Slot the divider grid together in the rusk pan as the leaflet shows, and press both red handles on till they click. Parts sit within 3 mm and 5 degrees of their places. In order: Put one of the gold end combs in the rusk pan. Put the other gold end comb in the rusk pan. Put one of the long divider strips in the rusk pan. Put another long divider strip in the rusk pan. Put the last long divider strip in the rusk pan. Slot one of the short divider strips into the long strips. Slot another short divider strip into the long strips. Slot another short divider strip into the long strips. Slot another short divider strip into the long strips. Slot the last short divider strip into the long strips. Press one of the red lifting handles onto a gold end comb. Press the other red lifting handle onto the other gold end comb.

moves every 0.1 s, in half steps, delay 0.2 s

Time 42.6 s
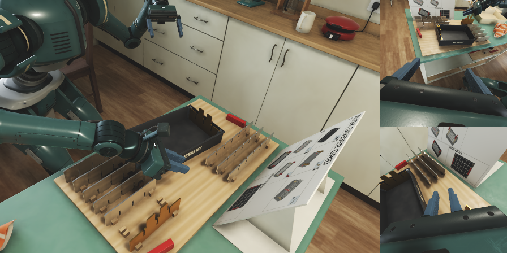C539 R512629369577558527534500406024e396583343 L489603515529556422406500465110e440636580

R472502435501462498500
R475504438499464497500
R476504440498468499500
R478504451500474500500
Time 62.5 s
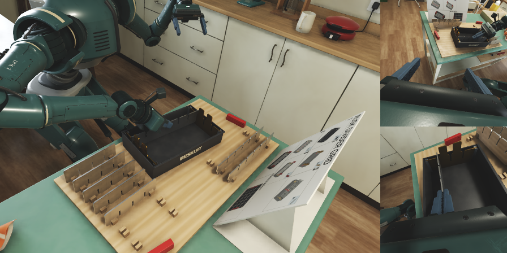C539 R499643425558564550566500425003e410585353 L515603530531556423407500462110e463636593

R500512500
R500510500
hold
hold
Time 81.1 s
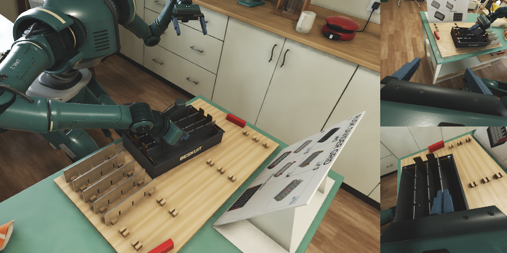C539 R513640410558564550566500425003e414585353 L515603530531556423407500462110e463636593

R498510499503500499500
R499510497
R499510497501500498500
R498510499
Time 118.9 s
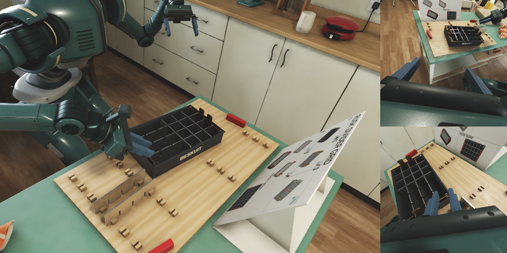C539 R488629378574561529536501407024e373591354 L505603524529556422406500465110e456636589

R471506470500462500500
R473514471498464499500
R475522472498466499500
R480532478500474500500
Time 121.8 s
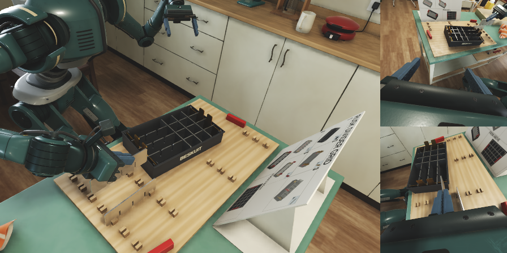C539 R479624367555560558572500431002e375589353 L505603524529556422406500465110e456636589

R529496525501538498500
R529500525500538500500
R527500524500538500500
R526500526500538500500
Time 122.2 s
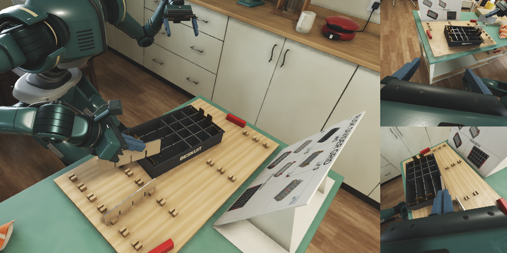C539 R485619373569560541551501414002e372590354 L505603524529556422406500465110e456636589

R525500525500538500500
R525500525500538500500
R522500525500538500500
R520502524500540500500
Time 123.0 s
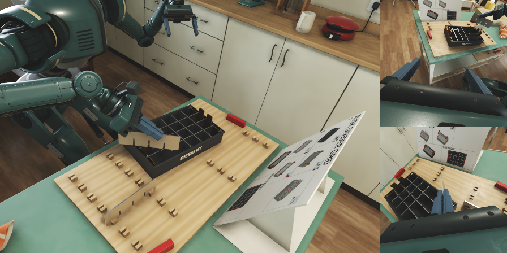C539 R495619384580560496495500400002e385585351 L505603524529556422406500465110e456636589

R514498527500540500500e602470507
R512498531500538500500
R510498530500538500500
R510502530500538500500
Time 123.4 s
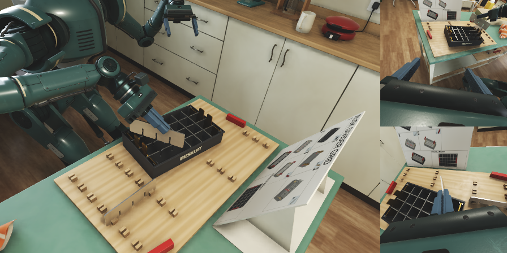C539 R499619390576560473467500406002e405580351 L505603524529556422406500465110e456636589

R507504530500538500500
R506506532500538500500
R504520531500536500500e590494552
R505536526500532500500e577496550
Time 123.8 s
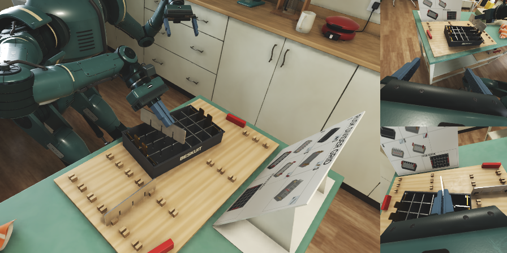C539 R500619396567559456445500417002e427576358 L505603524529556422406500465110e456636589

R502544515500518500500e547498534
R500544507500506500500e523504516
R499528502
hold
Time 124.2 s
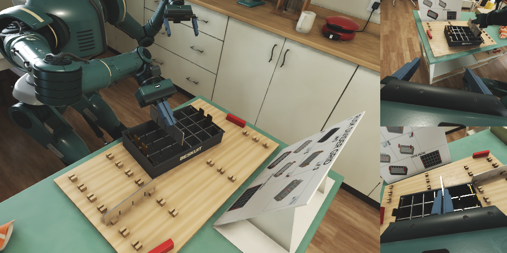C539 R501626402553559440425500434002e444575368 L505603524529556422406500465110e456636589

R500502500502500501500
R500500500
R500500500
R500504500
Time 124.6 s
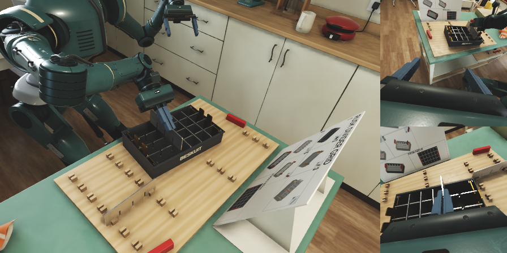C539 R501630403553559440425500434002e445576369 L505603524529556422406500465110e456636589

R500508500
R500510500
R500512500
R500512500
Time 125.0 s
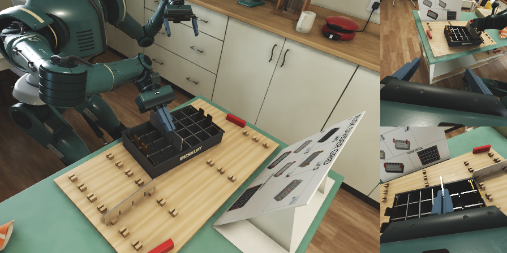C539 R501630402553560440425500434002e445577369 L505603524529556422406500465110e456636589

R500510500
R499510502
R500512500
R501512498
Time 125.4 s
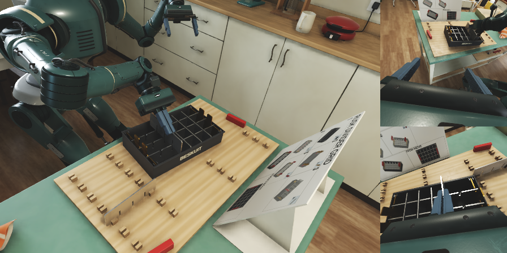C539 R501633403553560440425501434002e445578369 L505603524529556422406500465110e456636589

R500510500
R500512500
R501512498
R501512498
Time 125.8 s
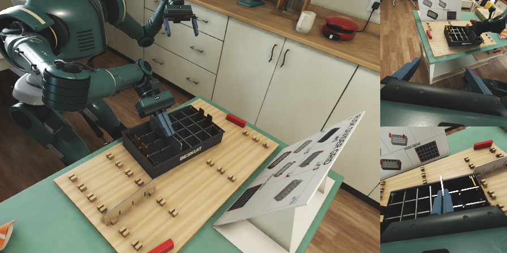C539 R501636403553560440425501434002e446580369 L505603524529556422406500465110e456636589

R500510500
R500512500
R500512500
R500510500
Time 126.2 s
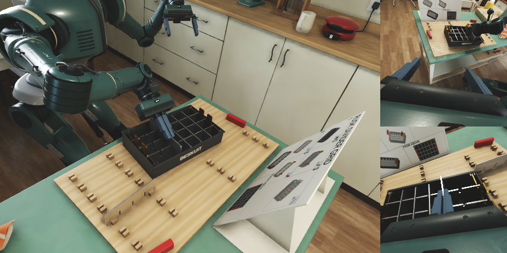C539 R501638403553560440425500434002e446581369 L505603524529556422406500465110e456636589

R500510500
R500512500
R500512500
R500512500
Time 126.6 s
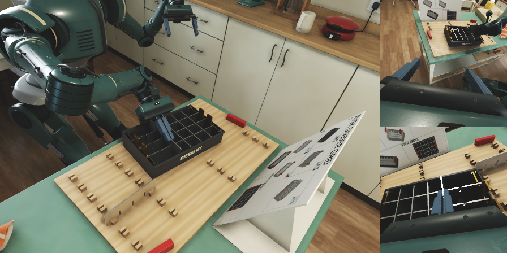C539 R501640403553560440425501434002e447583370 L505603524529556422406500465110e456636589

R500512500
R500512500
R500510500
hold
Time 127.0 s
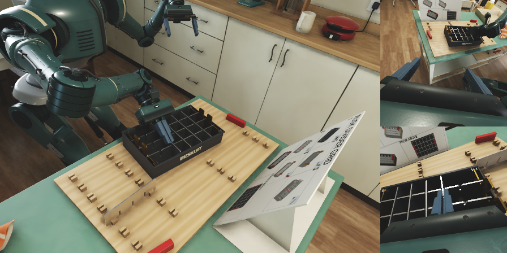C539 R501643403553560440425500434002e447584370 L505603524529556422406500465110e456636589

hold
R500500500
hold
R500500500500500500500
hold
R500500500500500500514
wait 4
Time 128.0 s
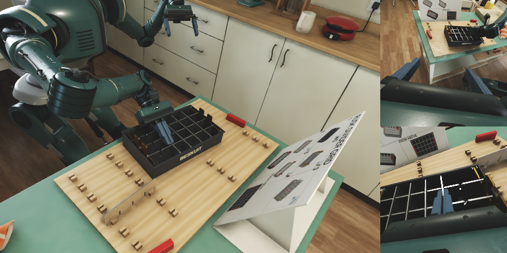C539 R501644403553559440425501434002e447585370 L505603524529556422406500465110e456636589

hold
R500496500
R500468500
R501436498502498501508e486456492
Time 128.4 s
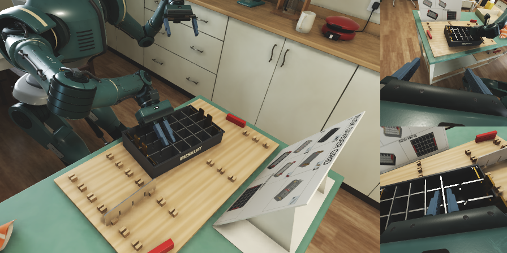C539 R501644403553560440425501434016e447585370 L505603524529556422406500465110e456636589

R497426489502488501500e464444478
R495432478500476500500
R494458468500468500500
R495482466500466500500
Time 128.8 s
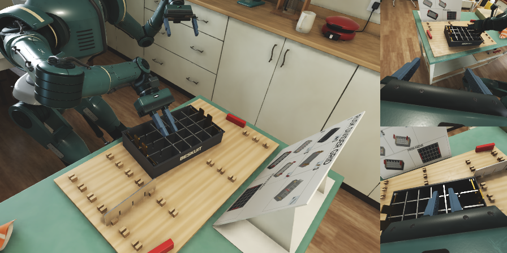C539 R501631401557560444429501429024e443577367 L505603524529556422406500465110e456636589

R493496465500464500500
R492500464498462499500
R491500466498462499500
R491502469500462500500
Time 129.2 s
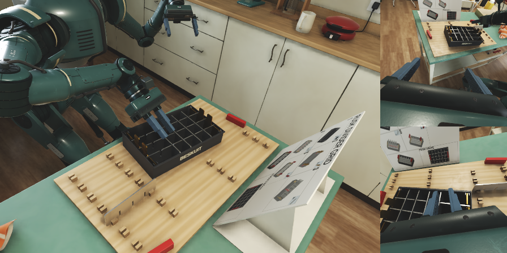C539 R500627394570560461450501413024e423576356 L505603524529556422406500465110e456636589

R490502468502462501500
R489504465502462501500
R490504468500462500500
R490502468500462500500
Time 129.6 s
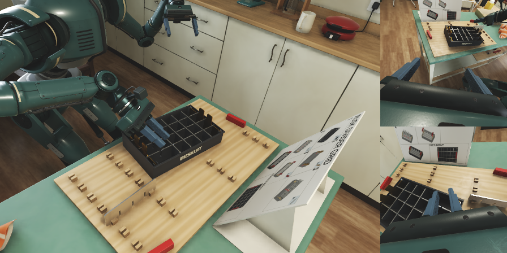C539 R497628387578560482477501403024e399581351 L505603524529556422406500465110e456636589

R487502468501462498500
R487502468501462498500
R487502468500462500500
R488502469500462500500
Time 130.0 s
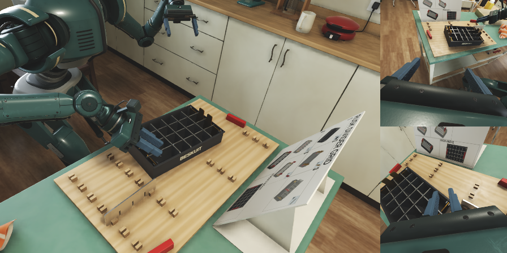C539 R495628379580560505506501400024e382587352 L505603524529556422406500465110e456636589

R488502469498462499500
R486502470498462499500e495508504
R483500471500460500500e506504499
R486500470501460498500e514496497
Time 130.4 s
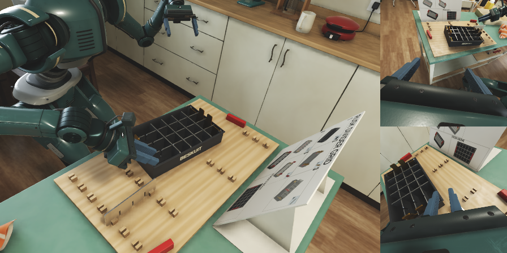C539 R492629372575560527533501406024e376589353 L505603524529556422406500465110e456636589

R486504470501462498500
R484506469500462500500
R483512471500464500500
R485522472500466500500
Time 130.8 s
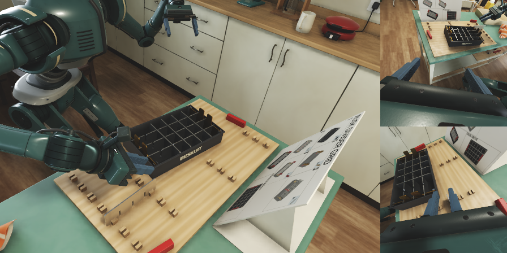C539 R489629365565559548558501419024e379589352 L505603524529556422406500465110e456636589

R489532479498474499500
R495538490498486499500
R496528495500494500500
hold
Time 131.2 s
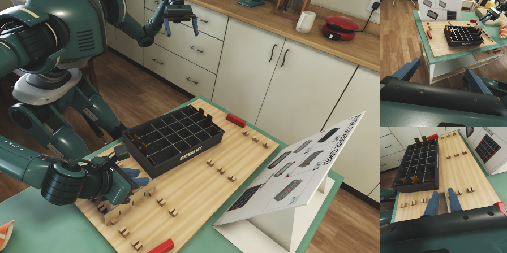C539 R486635360553559561575501434024e387586351 L505603524529556422406500465110e456636589

hold
hold
R501520498
R501538498498500499494
R502538501
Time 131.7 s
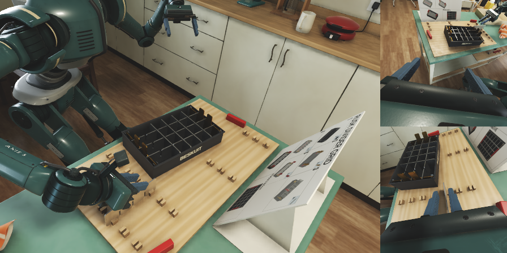C539 R486637359552559562576501435024e389586351 L505603524529556422406500465110e456636589

R502530501
R500518500
hold
hold
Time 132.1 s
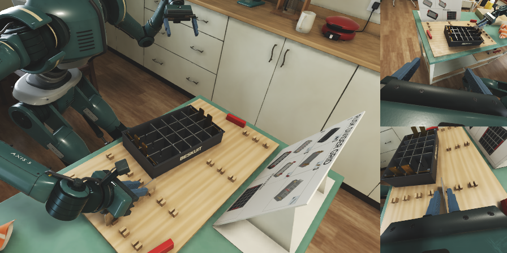C539 R486645359552559561576501435018e391586350 L505603524529556422406500465110e456636589

R500500500500500500482
hold
hold
hold
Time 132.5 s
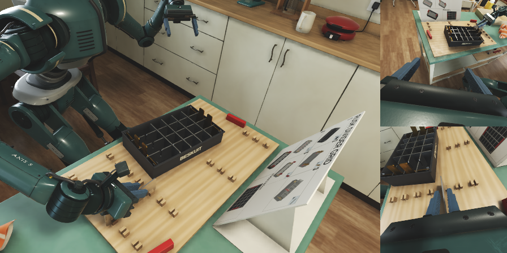C539 R486645359552559561576500435014e391586350 L505603524529556422406500465110e456636589

R500494500
R500470500
R500442500
R500414500
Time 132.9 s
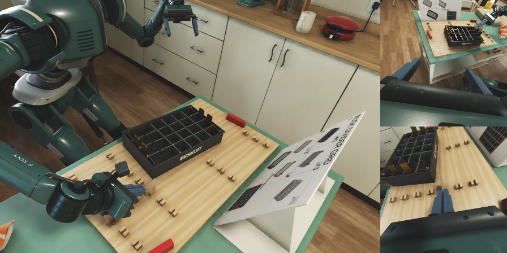C539 R486645359552559561576501435002e391586350 L505603524529556422406500465110e456636589

R502402504500504500500
R511414512500516500500
R519436519501528498500
R524464522501534498500
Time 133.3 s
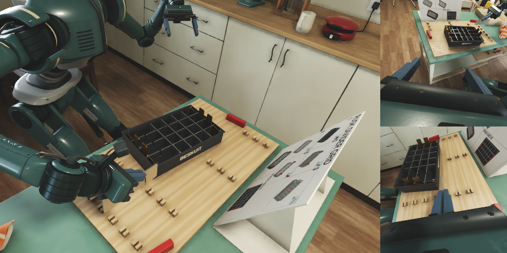C539 R486628359553559560575500434002e386586351 L505603524529556422406500465110e456636589

R527484521502538501500
R524496522502538501500
R521500523500538500500
R521500523500538500500
